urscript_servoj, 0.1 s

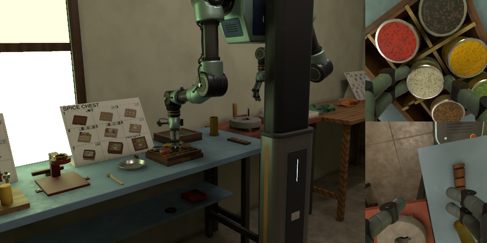R joints -14 23 126 23 -110 -76, 332 -299 243, 0 0 -100, 0 100 0, 53, tips 0 -36 146, 12 35 147, -12 35 147. L joints -12 2 93 2 -81 152, 340 251 57, 0 0 -100, 88 -47 0, 43, tips 0 30 145, 12 -29 146, -12 -30 147. Torso joints 922. Base. Camera -990 972 486, 85 -49 -20, -50 -86 -3
servoj([-0.2371, 0.3928, 2.2029, 0.4042, -1.9149, -1.3259]) # right
rq_move(147) # right
set_thumb([0.000, -0.036, 0.146]) # right
set_index([0.012, 0.035, 0.147]) # right
set_middle([-0.012, 0.035, 0.147]) # right
servoj([-0.2084, 0.0383, 1.6191, 0.0369, -1.4133, 2.6530]) # left
rq_move(168) # left
set_thumb([0.000, 0.030, 0.145]) # left
set_index([0.012, -0.029, 0.146]) # left
set_middle([-0.012, -0.030, 0.147]) # left
set_torso([0.922])
set_base([0.000, 0.000, 0.0000])

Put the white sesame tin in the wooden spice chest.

rq_move(146) # right
set_middle([-0.012, 0.034, 0.147]) # right
servoj([-0.2090, 0.0383, 1.6193, 0.0367, -1.4115, 2.6529]) # left
rq_move(198) # left
set_thumb([0.000, 0.019, 0.143]) # left
set_index([0.012, -0.020, 0.145]) # left
set_middle([-0.012, -0.020, 0.145]) # left
